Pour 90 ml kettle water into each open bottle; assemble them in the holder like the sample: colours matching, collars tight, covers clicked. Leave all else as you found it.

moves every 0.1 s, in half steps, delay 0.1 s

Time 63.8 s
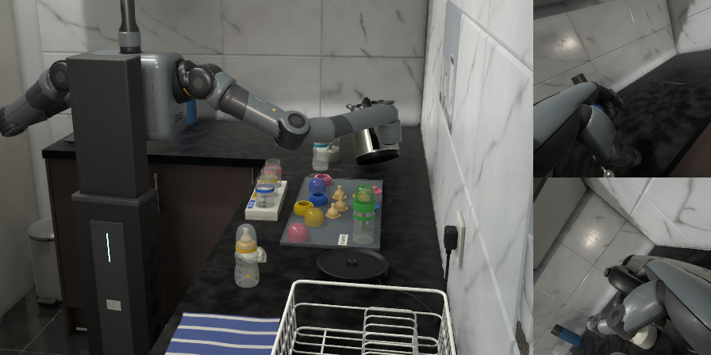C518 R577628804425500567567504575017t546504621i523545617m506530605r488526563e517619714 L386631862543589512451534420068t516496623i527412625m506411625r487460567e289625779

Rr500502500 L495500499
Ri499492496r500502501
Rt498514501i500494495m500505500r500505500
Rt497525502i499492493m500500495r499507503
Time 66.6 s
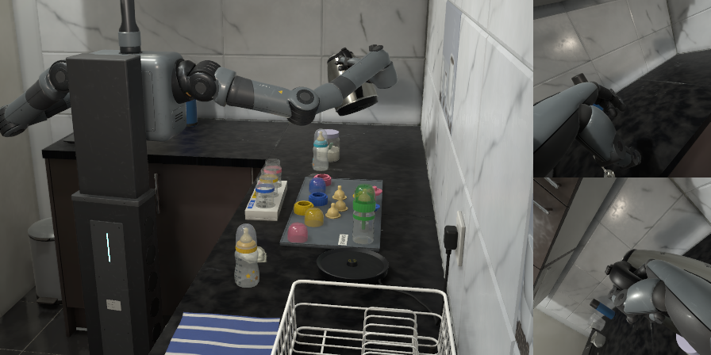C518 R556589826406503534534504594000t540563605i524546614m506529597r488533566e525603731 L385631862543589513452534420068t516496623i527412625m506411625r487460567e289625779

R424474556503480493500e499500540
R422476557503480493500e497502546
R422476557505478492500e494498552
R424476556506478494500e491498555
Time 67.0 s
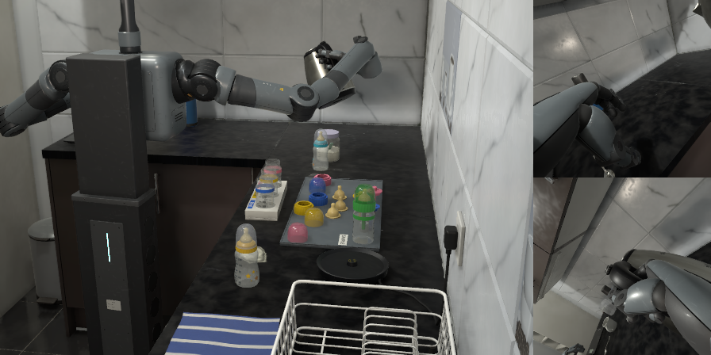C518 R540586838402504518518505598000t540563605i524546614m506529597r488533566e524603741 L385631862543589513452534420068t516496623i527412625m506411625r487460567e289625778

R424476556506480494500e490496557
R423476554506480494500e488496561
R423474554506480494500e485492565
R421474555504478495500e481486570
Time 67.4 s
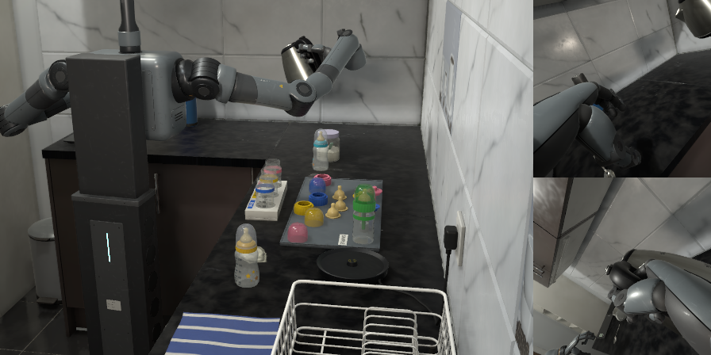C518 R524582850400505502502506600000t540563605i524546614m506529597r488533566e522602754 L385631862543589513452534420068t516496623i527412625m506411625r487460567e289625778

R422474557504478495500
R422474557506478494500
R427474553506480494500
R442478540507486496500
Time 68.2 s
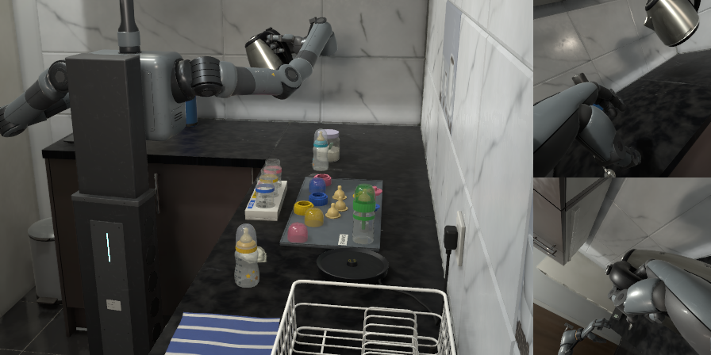C518 R501577868403506478479509597000t540563605i524546614m506529597r488533567e513595776 L385631863543589512452534420068t516496623i527412625m506411625r487460567e289625778

R500492496509502499500
R498492497511502498500
R495492496511500498500
hold
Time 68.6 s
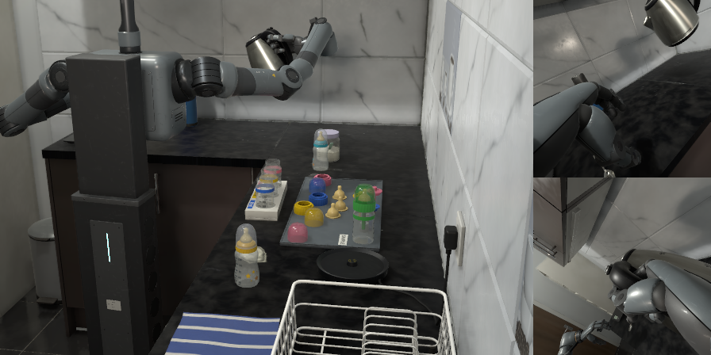C518 R501577867402507479480508598000t540563605i524546614m506529597r488533567e513595776 L385631862543589512452534420068t516496623i527412625m506411625r487460567e289625779

R497492495
B498500496
B495500490
B492500481
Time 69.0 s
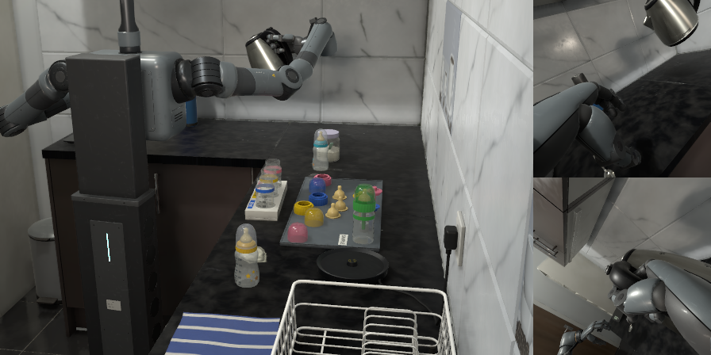C518 R502578867402506479480507598000t540563605i524546614m506529597r488533567e513595774 L386632862543589512451534420068t516496623i527412625m506411625r487460567e289625779

B488500472
R501490490 L500496493 B485501463
B481501456
B478501451
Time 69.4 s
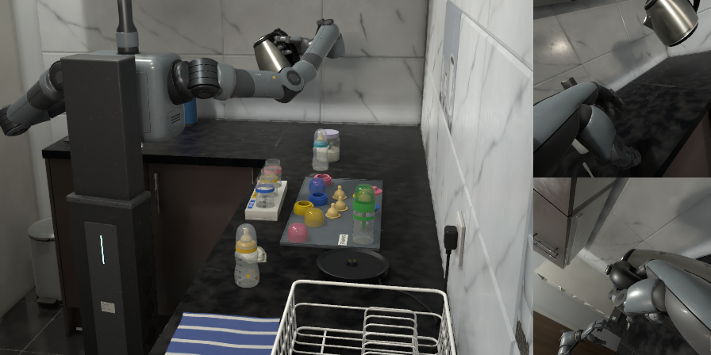C518 R511577852401506488488507599000t540563605i524546614m506529597r488533567e515595756 L396632857544589508444534424068t516496623i527412625m506411625r487460567e293625783

R498492492 B475501446
R495490491510500497500 L497496495 B473502439
B471502433
R498490492508502498500 B469502429
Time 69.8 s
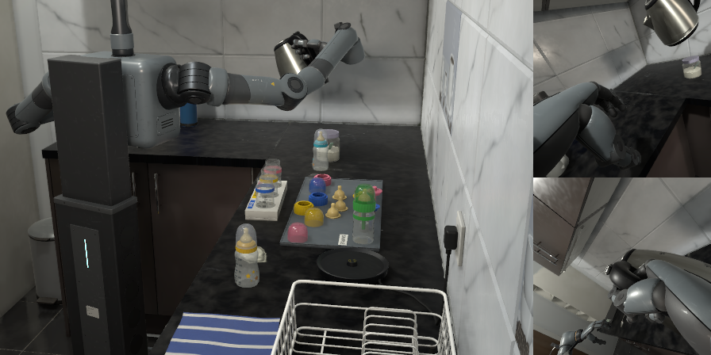C518 R527577820400507504505506600000t540563605i524546614m506529597r488533567e514595724 L414632845545589501433534435068t516496623i527412625m506411625r487460567e300625790

B467503426
R494492494 B465503422
R494490494507500496500 B463503420
B463503419
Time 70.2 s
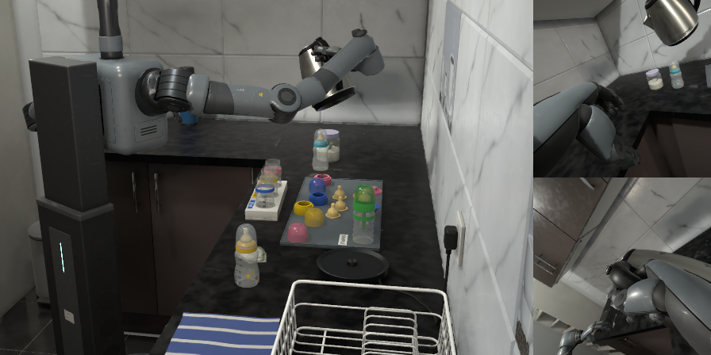C518 R539578774404506528528507596000t540564605i524546614m506529597r488533567e505596683 L435632824544589491420534452068t516496623i527412625m506411625r487460567e311625796

B462504416
B462504415
B462504418
R493492500 B462503420
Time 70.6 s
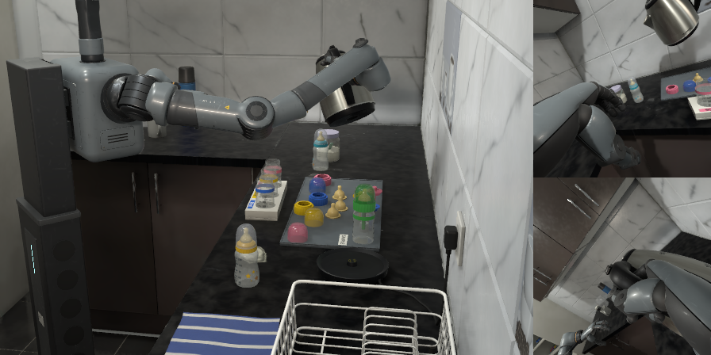C518 R539577714416506554554506584000t540564605i524546614m506529597r488533567e483596641 L453631792539590479409534476068t516496623i527412625m506411625r487460567e325625800

B462503420
R490490503506500494500 B464503422
B465503423
B467503427
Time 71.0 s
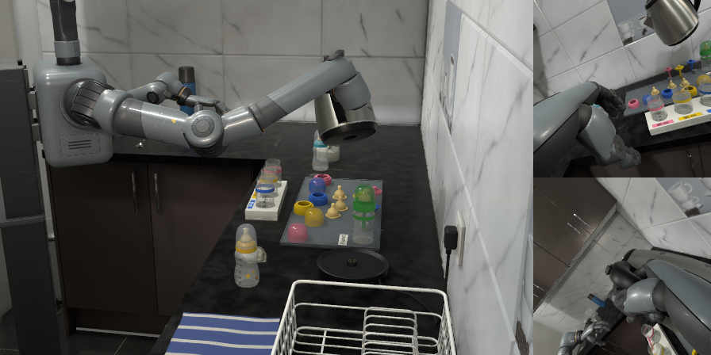C518 R527577671429506570571506571000t540564605i524546614m506529597r488533567e453596608 L460631766534589471406534496068t516496623i527412625m506411625r487460567e338625800

B468503433
B470503437
B473502443
R495492508 B476502449
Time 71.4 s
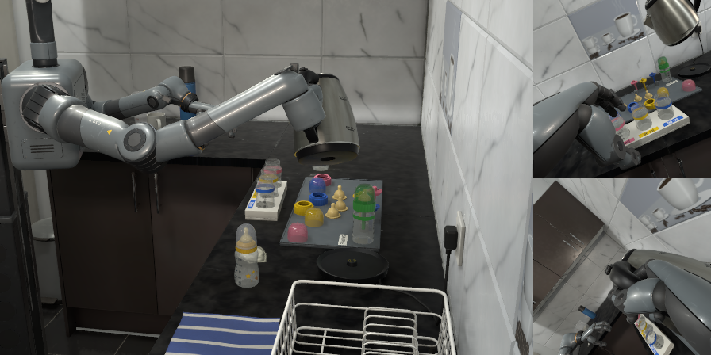C518 R508577632445505584584506554000t540564605i524546614m506529597r488533567e423596587 L461631739527589465407534516068t516496623i527412625m506411625r487460567e349625798

B479502455
R499494505500498493500 B482502460
R498494504 L498500504 B484502466
B488501474
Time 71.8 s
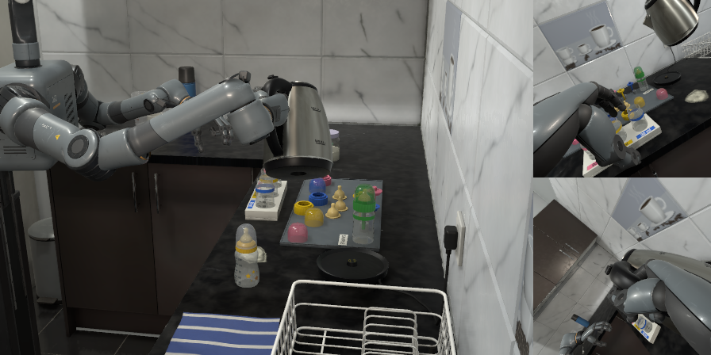C518 R491577610457506590590506543000t540564605i524546614m506529597r488533566e403596577 L459631722522589461410534528068t516496623i527412625m506411625r487460567e355625796

R496492505 B491501482
B495501489
R501494509 L500500507
hold
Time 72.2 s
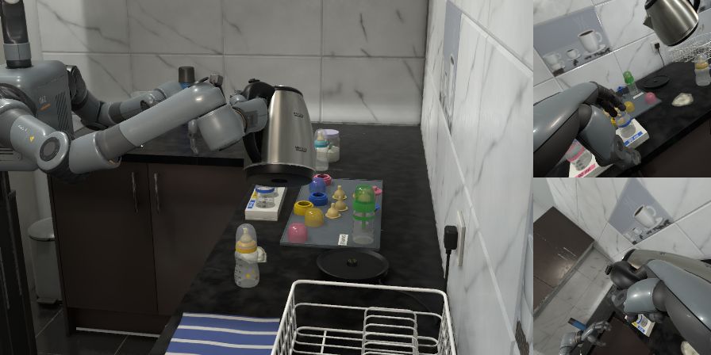C518 R484577604461506592592506539000t540564605i524546614m506529597r488533566e397596575 L457631716521589460412535532068t516496623i527412625m506411625r487460567e356625795

hold
hold
hold
hold
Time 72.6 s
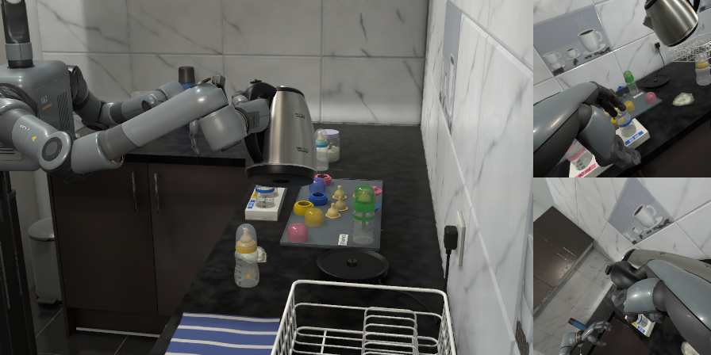C518 R485577604460505592592506539000t540564605i524546614m506529597r488533567e397596575 L457631717520589460412534532068t516496623i527412625m506411625r487460567e356625795

R494492501498500492500
hold
hold
L496498500
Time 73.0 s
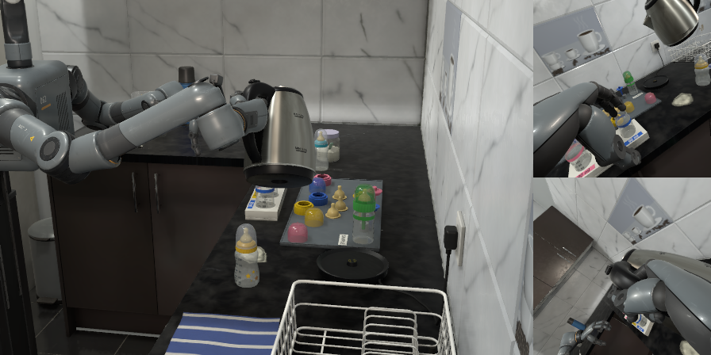C518 R484577604461506592592507539000t540564605i524546614m506529597r488533566e397596574 L457631716520589460412534532068t516496623i527412625m506411625r487460567e356625795

R493492504 L498498504 B500500500
R489492521499502494500 L504502519498500497500
R483490541499504494500 L512508532499502494500
R472486566499508494500 L520514544498502492500
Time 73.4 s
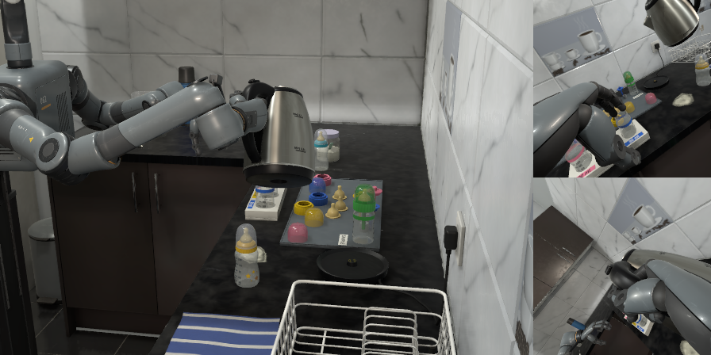C518 R483577606462506592592508538000t540564605i524546614m506529597r488533567e394599573 L459632719521589460412536532068t516496623i527412625m506411625r487460567e355624796

R466482583498510497500 L523516554498502492500
R463482593498510497500 L525516557497502490500
R464482594498510497500 L528516558497502490500
R464482592498510497500e469506479 L527516556498504489500
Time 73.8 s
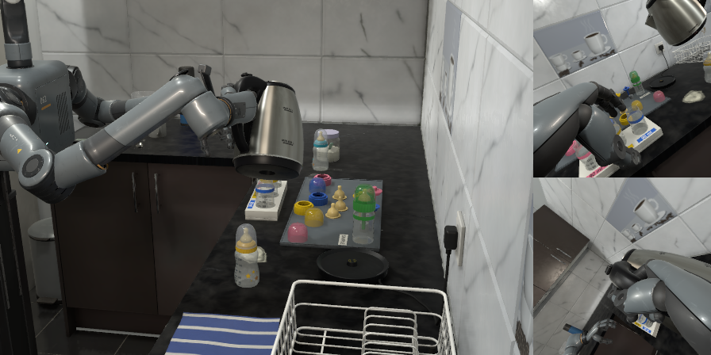C518 R478575623468507595595510531000t540564605i524546614m506529597r488533567e385606568 L465636729526587457415542533068t516496623i527412625m506411625r487460567e352621797

R464484592498510497500e474496481 L527516556498504489500
R464484592498510497500e482494485 L527516556497502490500
R466482591495512496500e488488488 L527516556497502490500
R466484591495512496500 L527516556497502490500
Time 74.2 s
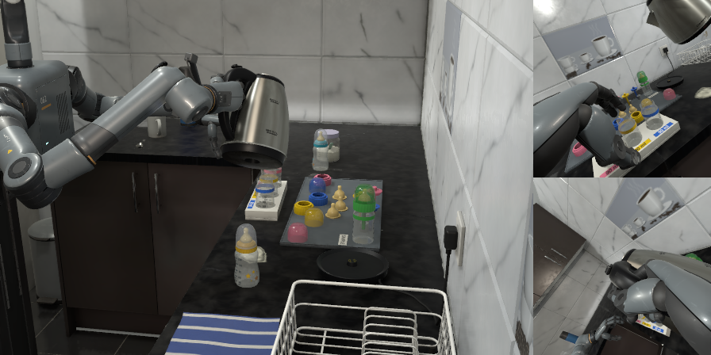C518 R471573643475507597596514524000t540564605i524546614m506529597r488533567e381604564 L472640741531584455419548534068t516496623i527412625m506411625r487460567e353618799

R468486590498512497500 L528518553499502491500
R470492590498512497500 L529518555499502491500
R472498589498512497500 L529516555497504490500
R475506590499512498500 L528518553497504490500
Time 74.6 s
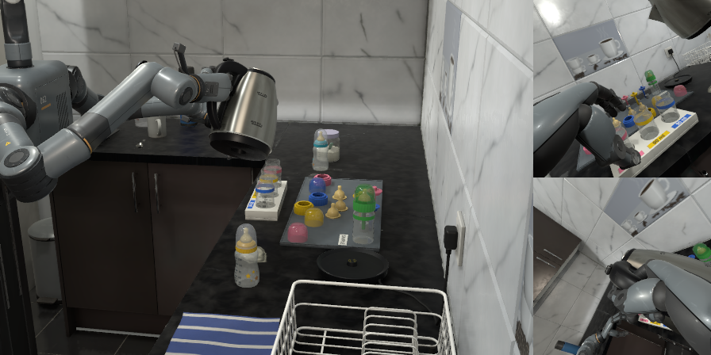C518 R466572663483508598597517515000t540564605i524546614m506529597r488533567e382598563 L479643753536581453423554535068t516496623i527412625m506411625r487460567e356623796

R478510591501512497500 L528518553498502489500
R479516590502512496500 L527518556499502491500
R481522589502512496500 L529518555498502492500
R486528585503512498500 L528518553498502492500
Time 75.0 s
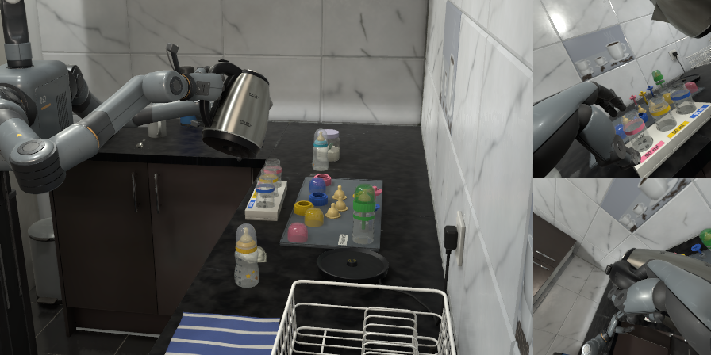C518 R462576683491506599598521507000t540564605i524546614m506529597r488534567e389603569 L485647765540577450428560535068t516496623i527412625m506411625r487460567e363629791

R490532583503512498500 L529518552498502489500
R491536582503514498500e526584585 L533518550498502489500
R493538581505514497500 L536520544498502492500
R492540580505512497500 L543520525499502494500
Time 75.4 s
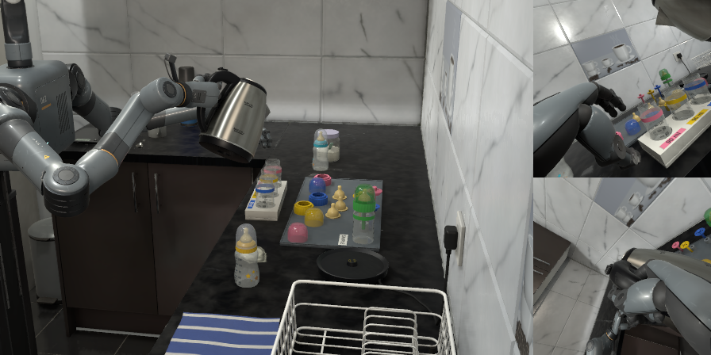C518 R461586703502501600597525498000t539564605i524546614m506529597r487534567e394622588 L494652777545572447434567535068t516496623i527412625m506411625r487460567e374630786

R492544580503512498500e499566592 L550522505499502494500
R494542579503512498500e495556592 L552520482
R494542579505512497500e487552594 L547516469
R491542578505512497500e478546595 L536512471
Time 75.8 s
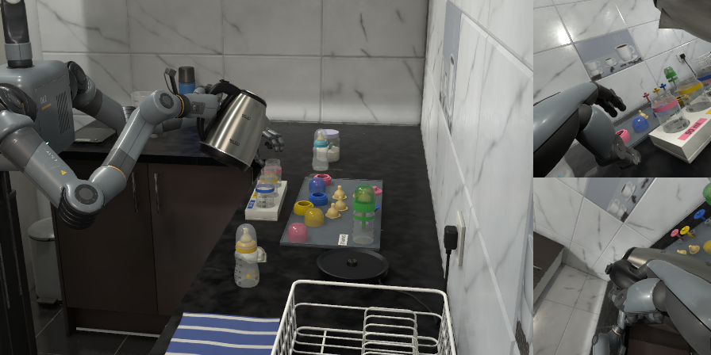C518 R461596719510497599596528491000t539564604i524546614m506529597r487534567e392636608 L505656776546570446436569535068t516496623i527412625m506411625r487460567e388628780

R489542579503514498500e473538594 L524506481
R490542581504514500500 L510502489
R492538575503512498500
R493528558501508497500e482510562
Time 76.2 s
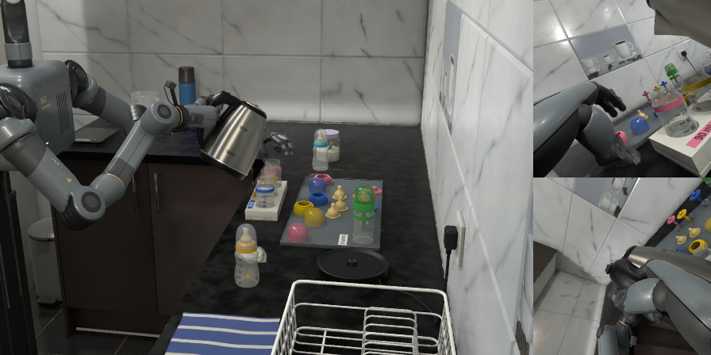C518 R460607736519492598593532484000t539565604i524546614m506529597r487534568e384644629 L509658773546571447436568535068t516496623i527412625m506411625r487460567e392627777

R492514537501506497500e501496529
R495504515e508494509
Re505494501
hold
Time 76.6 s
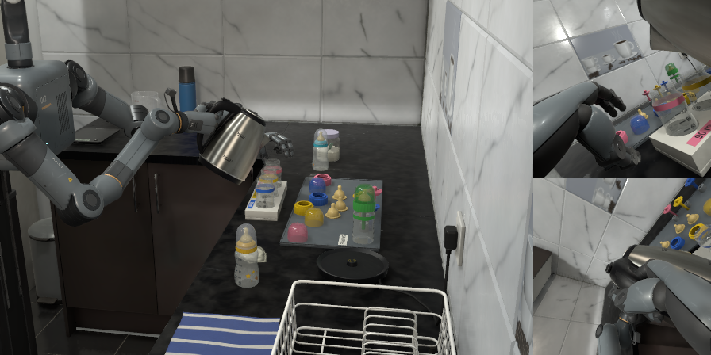C518 R460611743523490597592533481000t539565603i524546614m506529597r487534568e383644633 L509658773546571447436568535068t516496623i527412625m506411625r487460567e392627777

R496492498495500496500
R497494499493500497500r500503499
Rt495516477r500502498
Ri499492494r500502497
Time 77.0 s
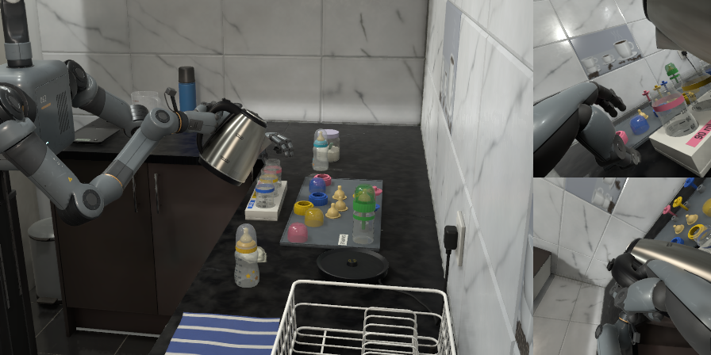C518 R460611743523492597592534481000t539569599i524546614m506529597r487536568e384644632 L509658773546571447436568535068t516496623i527412625m506411625r487460567e392626777

R495494499495500496500
Rr500502497
Ri500494496r500502496 L495496499
R497492499 L495494499
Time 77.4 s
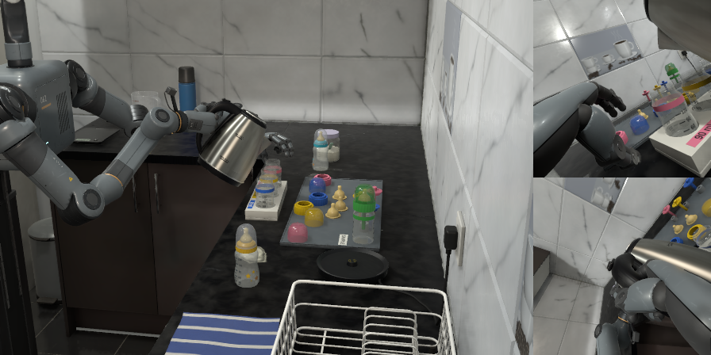C518 R460611743523492597592534481000t538569599i524545612m506529597r487535567e384644632 L509658773546571447436568535068t516496623i527412625m506411625r487460567e392627777

hold
hold
hold
Rt498513487i499488490m500500495r500500491
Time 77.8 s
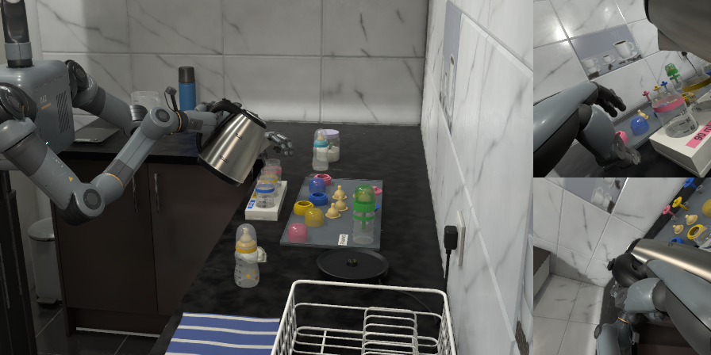C518 R460611743523492597592534481000t538570598i524545611m506529597r487535567e384644632 L509658773546571447436568535068t516496623i527412625m506411625r487460567e392627778

R497494499495500496500t498514486m500497492
Rt498514485m500498492
Rt497515484i499492494m500499493
R496494498m500500494
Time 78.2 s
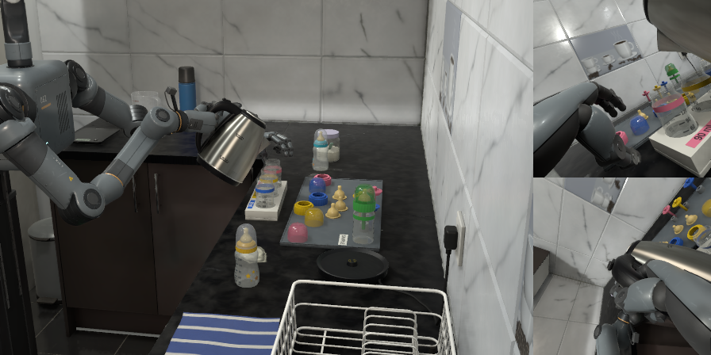C518 R460611743523492597592534481000t539570599i523542607m506527588r487533564e384643633 L509658773546571447436568535068t516496623i527412625m506411625r487460567e392627778

Rt496514485i499493496m500501495
Rm500501495
hold
hold
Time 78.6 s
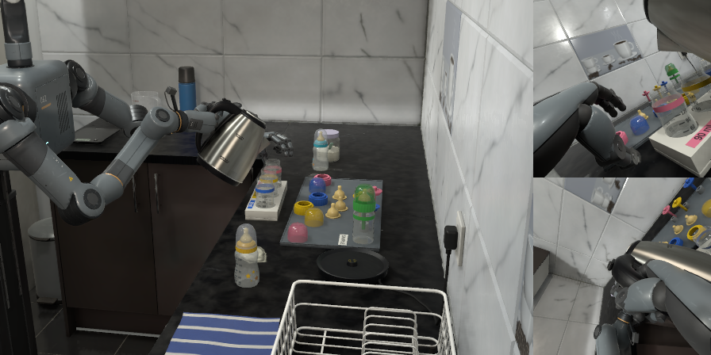C518 R460611743523492597592534481000t539570600i523542608m506529581r487533564e384643632 L509658773546571447436568535068t516496623i527412625m506411625r487460567e392627778

Rt498514484m500502495
hold
R495492499m500502496
Rt496513485m500503496
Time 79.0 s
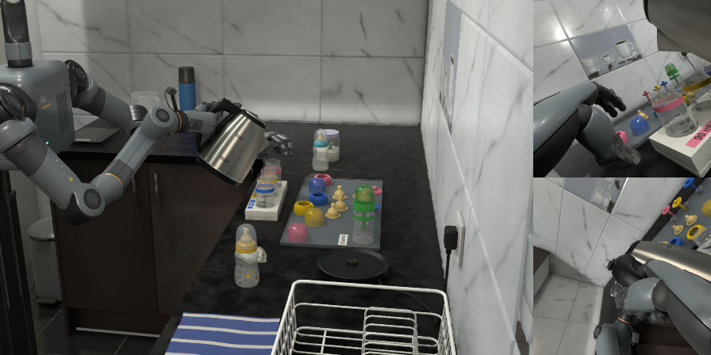C518 R460611743523492597592534481000t539571599i523542608m506531576r487533564e384643632 L509658773546571447436568535068t516496623i527412625m506411625r487460567e392627778

R495492499t496513485m500503496
Rt496513485m500503496
hold
Rt497513485m500503496
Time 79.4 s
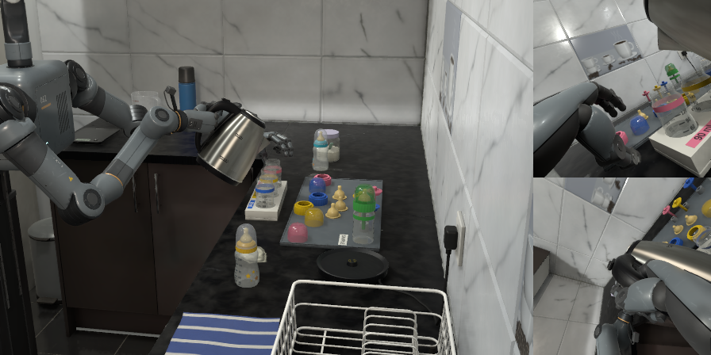C518 R460611743523492597592534481000t539571599i523542608m506534572r487533564e384643632 L509658773546571447436568535068t516496623i527412625m506411625r487460567e392627778

R498498501496498498500
R498502504497496499500
R500506507498496501500
R499508510498496504500e512494497
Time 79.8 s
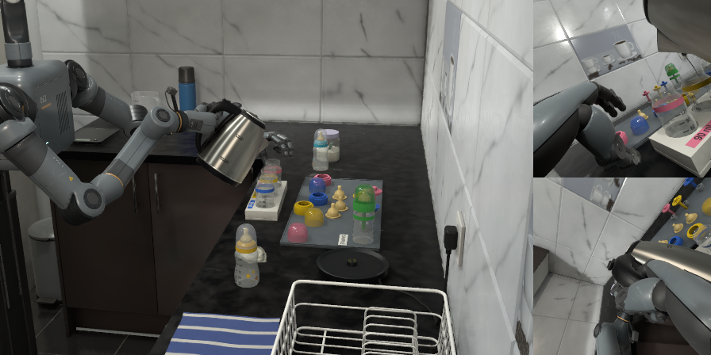C518 R460612744521492597592536483000t539571599i523542608m506535571r487533564e384643632 L509658773546571447436568535068t516496623i527412625m506411625r487460567e392627778

R499510510499494505500e514492496
R499510510499494505500e511492495
R501510509499494505500e511492498
R501508509500494504500e511494498
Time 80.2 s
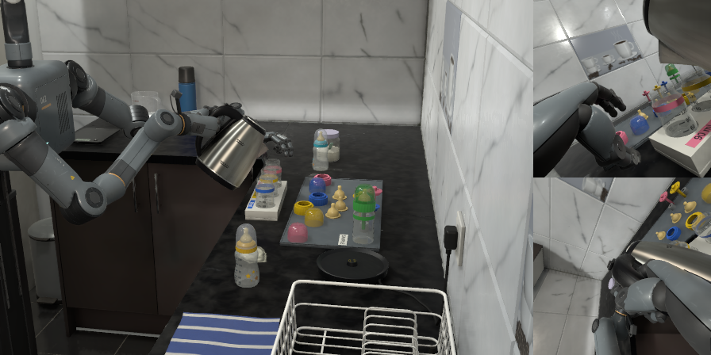C518 R460615746518492598590542487000t539571599i523542608m506535571r487533564e386642632 L509658773546571447436568535068t516496623i527412625m506411625r487460567e392627778

R501506509499496503500e509494499
R500504507498498501500e508494498
Re505494497
hold
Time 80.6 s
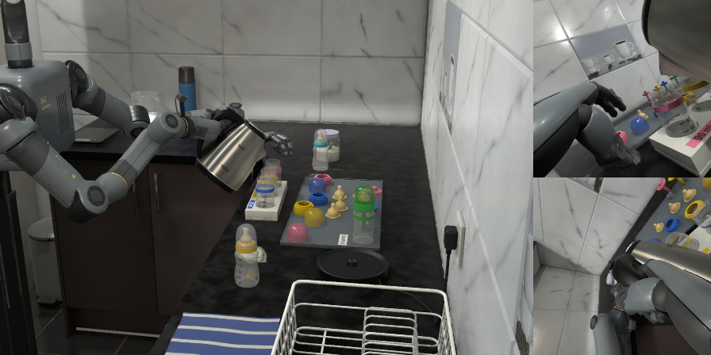C518 R461618748516490598588546490000t539571599i523542608m506535571r487533564e387642633 L509658773546571447436568535068t516496623i527412625m506411625r487460567e392627778

L496496498
hold
R497494499496500498500
R499492498496498500500
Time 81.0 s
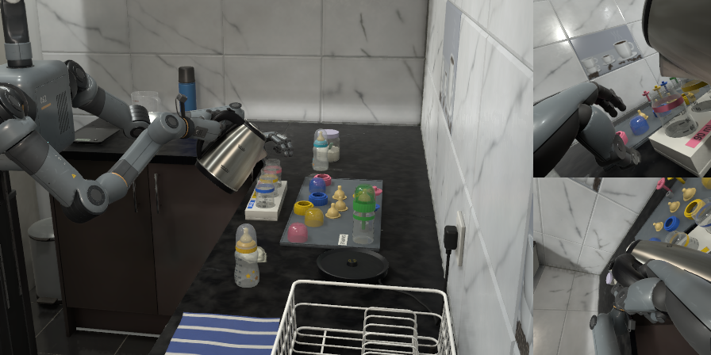C518 R461618748516491598588546490000t539571599i523542608m506535571r487533564e387642633 L509658773546571447436568535068t516496623i527412625m506411625r487460567e392627778

R502492499494498501500
R505492497494500501500
R507494496495502503500
R505494497495500503500
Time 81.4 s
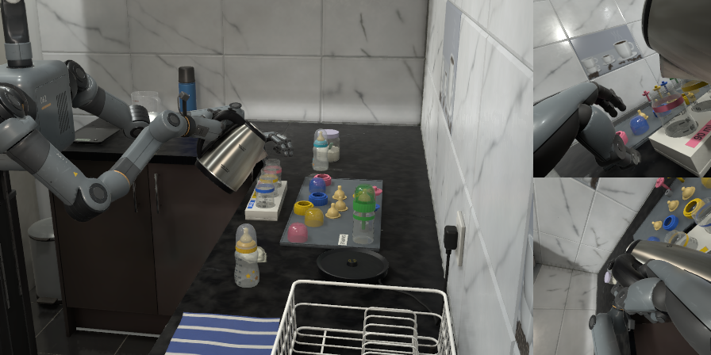C518 R463618748516493598586550489000t539571599i523542608m506535571r487533564e389640632 L509658773546571447436568535068t516496623i527412625m506411625r487460567e392627778

R503492498495500503500
R503490498494500501500
R502490499494500501500
hold
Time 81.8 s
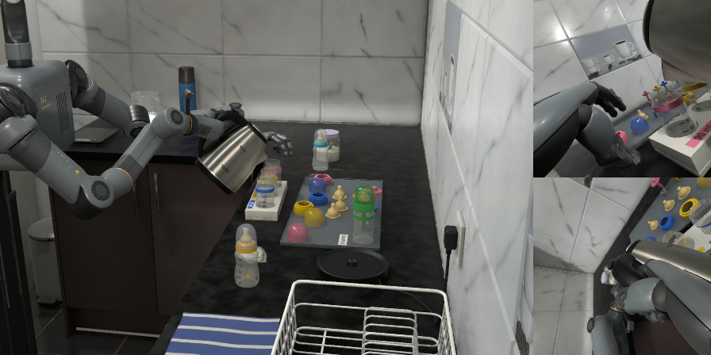C518 R464617748516495599584552489000t539571599i523542608m506535571r487534564e391638632 L509658773546571447436568535068t516496623i527412625m506411625r487460567e392627778

hold
R496494500496500498500
R498492501496500500500
R499492503
